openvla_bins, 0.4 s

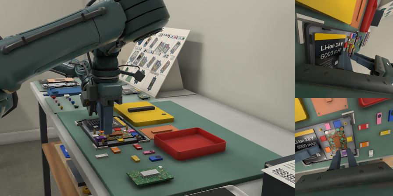R -105 75 870, -2 97 24, 42 23 -88, 21. L -115 67 957, 36 72 -60, 23 -69 -69, 0. Base. Camera 341, 2 -97 -25

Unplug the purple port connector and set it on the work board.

128 134 130 128 128 128 48 128 128 128 128 128 128 0 128 128 128
